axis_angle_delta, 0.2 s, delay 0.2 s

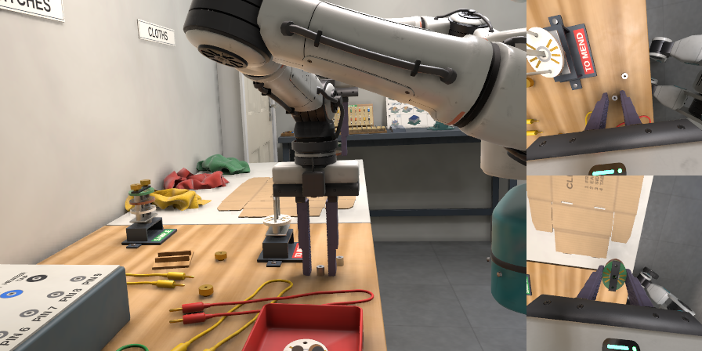R 528 -243 152, 0 0 -100, -91 -40 0, 49. L 383 96 14, 0 0 -100, -93 -38 0, 28. Base. Camera 15 770 294, 56 -81 -17, -83 -56 -6

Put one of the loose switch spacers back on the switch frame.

right position: 0.0 0.0 0.0; rotation: 0.83 -0.48 -0.29 0.1; gripper: 4.5
left position: 0.0 0.0 0.0; gripper: 0.0
base: 0.0 0.0 0.0
